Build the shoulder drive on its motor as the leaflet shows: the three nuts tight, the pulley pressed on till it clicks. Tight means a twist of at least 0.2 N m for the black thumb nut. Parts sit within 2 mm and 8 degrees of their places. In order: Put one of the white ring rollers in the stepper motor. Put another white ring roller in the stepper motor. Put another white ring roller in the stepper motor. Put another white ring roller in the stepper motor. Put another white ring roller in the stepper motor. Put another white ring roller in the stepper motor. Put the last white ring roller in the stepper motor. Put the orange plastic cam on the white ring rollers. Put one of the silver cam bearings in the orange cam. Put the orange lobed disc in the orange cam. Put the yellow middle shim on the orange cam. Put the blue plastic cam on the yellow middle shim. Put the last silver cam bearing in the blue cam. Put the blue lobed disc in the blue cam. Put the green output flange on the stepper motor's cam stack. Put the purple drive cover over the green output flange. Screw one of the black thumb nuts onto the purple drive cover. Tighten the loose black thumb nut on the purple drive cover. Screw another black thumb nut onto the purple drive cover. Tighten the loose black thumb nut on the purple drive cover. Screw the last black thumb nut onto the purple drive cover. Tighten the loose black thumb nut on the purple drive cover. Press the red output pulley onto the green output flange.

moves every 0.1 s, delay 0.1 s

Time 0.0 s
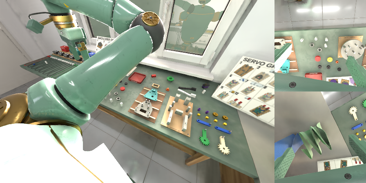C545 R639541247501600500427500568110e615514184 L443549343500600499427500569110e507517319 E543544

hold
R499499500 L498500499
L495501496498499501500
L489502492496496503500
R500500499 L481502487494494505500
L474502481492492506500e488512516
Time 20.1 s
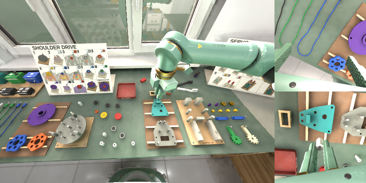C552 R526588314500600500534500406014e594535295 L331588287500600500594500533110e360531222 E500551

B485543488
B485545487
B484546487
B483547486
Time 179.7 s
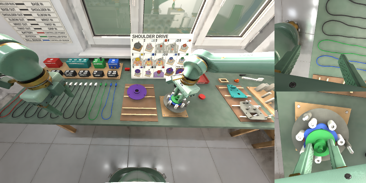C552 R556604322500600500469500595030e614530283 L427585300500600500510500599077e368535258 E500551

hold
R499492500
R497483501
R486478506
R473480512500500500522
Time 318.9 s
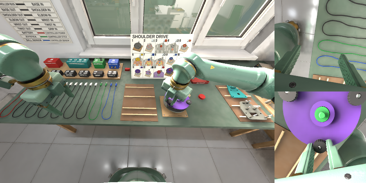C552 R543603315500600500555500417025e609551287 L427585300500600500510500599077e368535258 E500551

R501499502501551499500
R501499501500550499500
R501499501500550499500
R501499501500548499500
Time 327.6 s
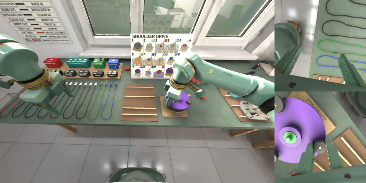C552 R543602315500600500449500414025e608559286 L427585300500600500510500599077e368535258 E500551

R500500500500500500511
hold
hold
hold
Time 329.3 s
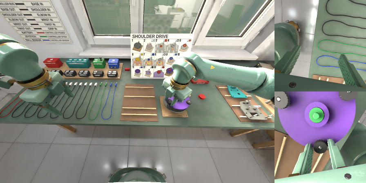C552 R543602315500600500558500418031e609550287 L427585300500600500510500599077e368535257 E500551

hold
hold
hold
R500500500501504500500
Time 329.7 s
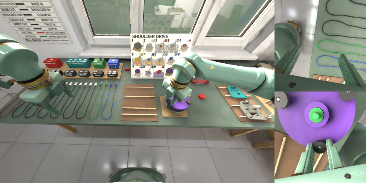C552 R543602315500600500558500418025e609550287 L427585300500600500510500599077e368535258 E500551

R500500500501522500500
R500500500500541500500
R500500500500547500500
R500500500500544499500
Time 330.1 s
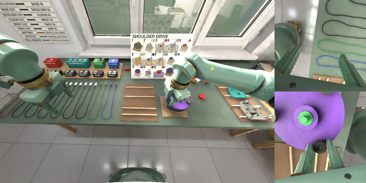C552 R543602315500600500513500401026e609554286 L427585300500600500510500599077e368535257 E500551

R499500500500534500500
R500500500500522500500
R500500500500514500500
R500500500500509500500
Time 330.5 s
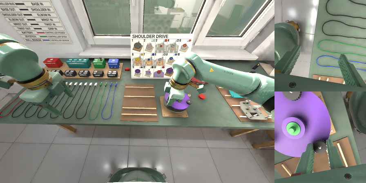C552 R543602315500600500475500403025e608557286 L427585300500600500510500599077e368535258 E500551

R500500500500506500500
R500500500500504500500
R500499500500503500500
hold
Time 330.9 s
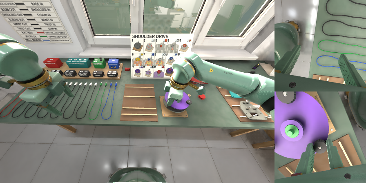C552 R543602315500600500469500405025e608557286 L427585300500600500510500599077e368535257 E500551

hold
R500499500500500500515
R500499500500500500511
R500500499
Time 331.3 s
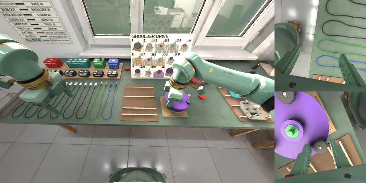C552 R543602315500600500469500405036e608557286 L427585300500600500510500599077e368535257 E500551

hold
hold
hold
R501492500
R505484501500500500514
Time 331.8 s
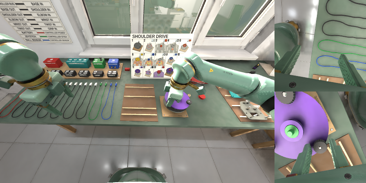C552 R543602315500600500469500405036e608556286 L427585300500600500510500599077e368535257 E500551

R518483506
R533486512
R543494516
R548501518
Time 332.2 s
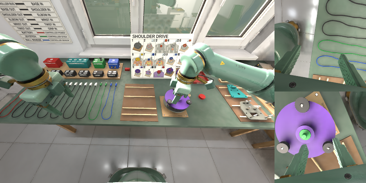C552 R551596318500600500469500405050e613552283 L427585300500600500510500599077e368535257 E500551

R549505518
R548505517
R549505518
R549505519
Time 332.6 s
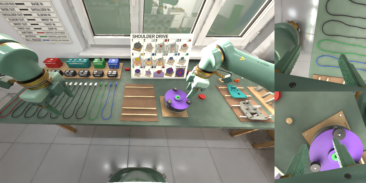C552 R575598327500600500469500405050e624549272 L427585300500600500510500599077e368535257 E500551

R548505518
R548506518
R544513517501500500500
R538521515
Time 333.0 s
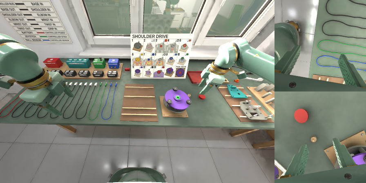C552 R596601335500600500469500405050e626549269 L427585300500600500510500599077e368535257 E500551

R526527510
R513529505
R504522502
R500513500
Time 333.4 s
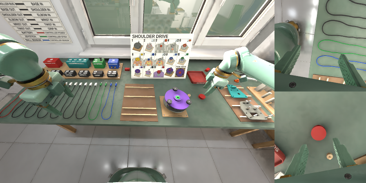C552 R606611338500600500469500405050e625552269 L427585300500600500510500599077e368535257 E500551

R499506500
hold
hold
R500500499
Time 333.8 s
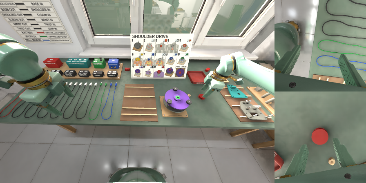C552 R606615338500600500469500405050e625554269 L427585300500600500510500599077e368535257 E500551

hold
hold
R500501499500505500500
R500504499500510500500
R501508499500516500500
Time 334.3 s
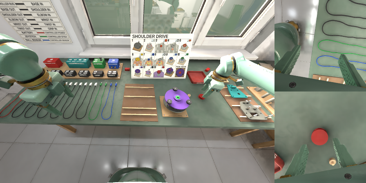C552 R606616338500600500462500408050e625555269 L427585300500600500510500599077e368535258 E500551

R502511500500521500500
R502511500500521500500
R501511499500517500500
R501510499500510500500
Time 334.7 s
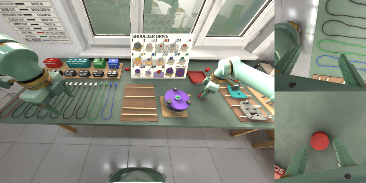C552 R607621338500600500436500423050e624558268 L427585300500600500510500599077e368535257 E500551

R500508499500504500500
R500505499
R500502500500500500460
R500501500500500500460
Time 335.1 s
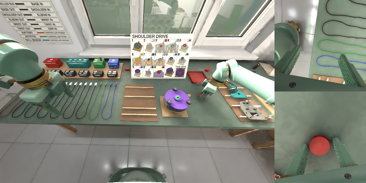C552 R607624338500600500433500425037e624559268 L427585300500600500510500599077e368535257 E500551

R500500500500500500463
hold
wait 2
R499492499
R497482499500499500500
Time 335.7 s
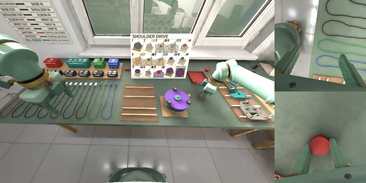C552 R607624338500600500433500425037e624559269 L427585300500600500510500599077e368535257 E500551

R489470497500498500500
R479463493500496500500
R466467490500494500500
R456476488500492500500
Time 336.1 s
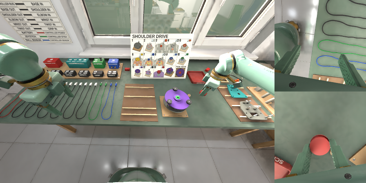C552 R598609336500600501438501422037e625554269 L427585300500600500510500599077e368535258 E500551

R450481487499491500500
R450483487499491500500
R450483486500491500500
R450483486500491501500
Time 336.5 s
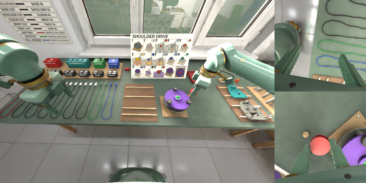C552 R576601330501600501449501414037e621552274 L427585300500600500510500599077e368535257 E500551

R450483487499491501500
R451484487499492500500
R458488489500493500500
R467494491500494500500
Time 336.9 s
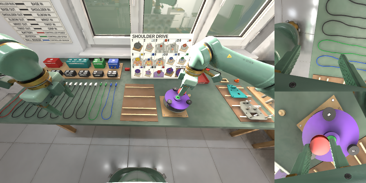C552 R555595325501600501460501408037e613551283 L427585300500600500510500599077e368535257 E500551

R481502494
R492507497500498501500
R499506499500499501500
hold
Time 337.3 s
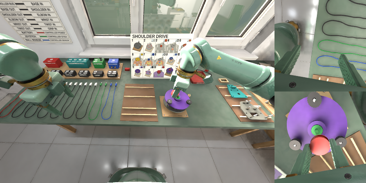C552 R550596324500600500463500407037e610553285 L427585300500600500510500599077e368535257 E500551

hold
R500499500
R501500499
R506500498
R510501496
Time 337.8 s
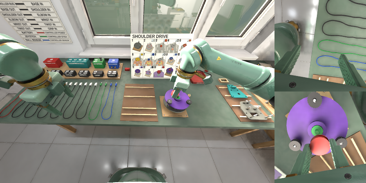C552 R551597323500600500463500407037e611553285 L427585300500600500510500599077e368535257 E500551

R511501495
R510501496
R506501498
R502501499
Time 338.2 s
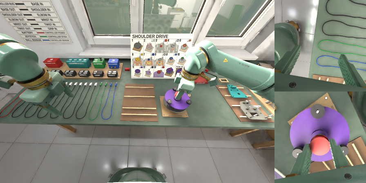C552 R555597322500600500463500407037e614553282 L427585300500600500510500599077e368535257 E500551

R500502500
R500503500
R500503499
R500503499
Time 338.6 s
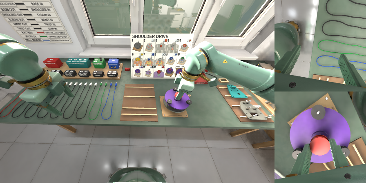C552 R555598322500600500463500407037e614553282 L427585300500600500510500599077e368535258 E500551

R500503500
R500502500
hold
hold
R500501500
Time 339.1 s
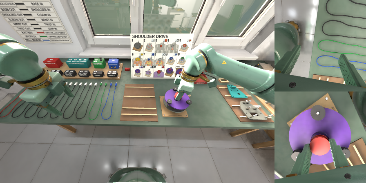C552 R555599322500600500463500407037e614554282 L427585300500600500510500599077e368535258 E500551

R500503500
R500504500
R500504500
hold
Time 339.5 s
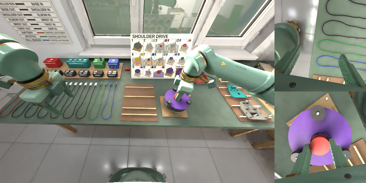C552 R555601322500600500463500407037e614554282 L427585300500600500510500599077e368535258 E500551

R500502500
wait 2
R500501500
R500499500
R500498500
R500497500
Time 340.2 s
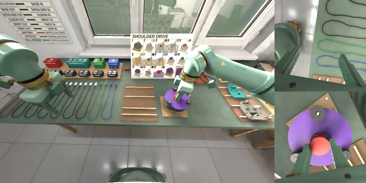C552 R555601322500600500463500407037e614554281 L427585300500600500510500599077e368535257 E500551

hold
hold
R500499500
R500500500
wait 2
R500500500500500500514
R500500500500500500509
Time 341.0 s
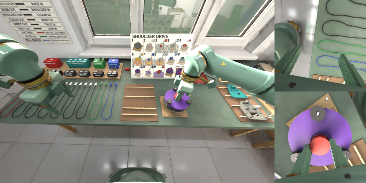C552 R555600322500600500463500407037e614554281 L427585300500600500510500599077e368535258 E500551

hold
hold
R500495499
R500489499
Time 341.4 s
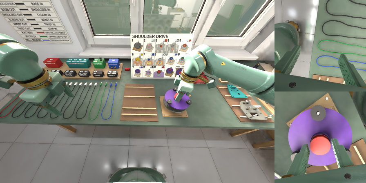C552 R555600322500600500463500407046e614554282 L427585300500600500510500599077e368535257 E500551

R500478499
R500466500
R505462497
R515467493
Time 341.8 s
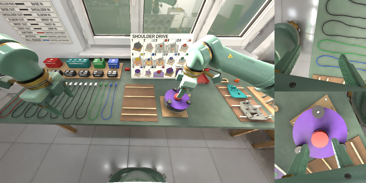C552 R555589322500600500463500407046e615547282 L427585300500600500510500599077e368535257 E500551

R527478488500500500534
R538490484
R544499482
R546501481
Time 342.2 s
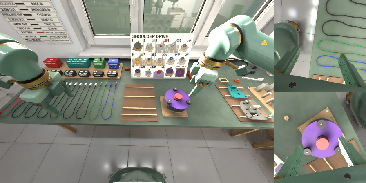C552 R566581317500600501463501407080e622543275 L427585300500600500510500599077e368535257 E500551

R545501481
R543501481
R539501483
R532500486
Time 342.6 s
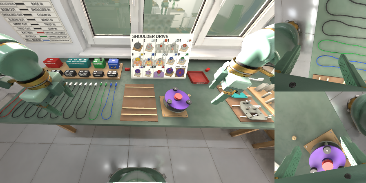C552 R588582308500600501463500407080e635541252 L427585300500600500510500599077e368535257 E500551

R523500490
R515500494
R507500497
R503500498
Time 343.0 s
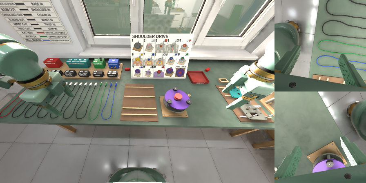C552 R597582304500600500463500407080e637540245 L427585300500600500510500599077e368535258 E500551

hold
hold
hold
hold
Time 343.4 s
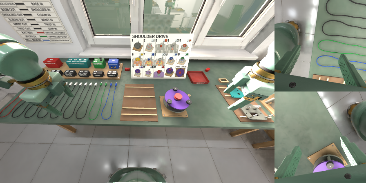C552 R598582304500600500463500407080e637540245 L427585300500600500510500599077e368535258 E500551

hold
hold
hold
hold
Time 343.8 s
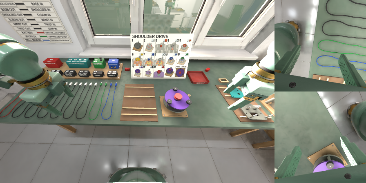C552 R598582304500600500463500407080e637540245 L427585300500600500510500599077e368535258 E500551

hold
